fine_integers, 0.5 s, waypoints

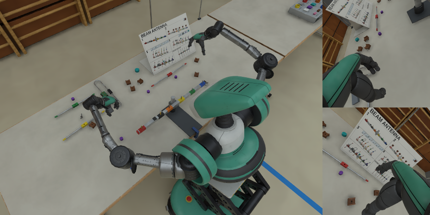R 582 -407 238, 0 1 -100, 100 1 0, 96, tips 15 -12 123, 23 106 124, 6 106 125, -10 40 66, -21 39 60. L 665 230 105, 0 0 -100, -31 95 0, 45, tips 15 -17 125, 24 -76 126, 6 -76 125, -10 -40 66, -22 -39 59. Base. Camera -80 529 1157, 43 -40 -81, -69 -72 -2
58207,-40661,23812,-22056,-22247,-123,9600,1505,-1228,12299,2323,10555,12429,610,10630,12534,-1004,4024,6643,-2121,3918,5970,66469,22992,10504,-4969,30984,-20,4453,1528,-1672,12462,2373,-7629,12575,645,-7621,12520,-956,-4020,6582,-2155,-3928,5945,0,0,0

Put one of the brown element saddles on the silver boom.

58221,-40545,23853,-22060,-22251,-104,9600,1492,-1200,12307,2262,10562,12425,543,10631,12533,-1017,3956,6690,-2098,3876,6009,66510,23090,10474,-4980,30986,-36,4446,1521,-1686,12462,2374,-7613,12574,647,-7613,12523,-959,-4025,6542,-2138,-3936,5908,3269,8686,-268
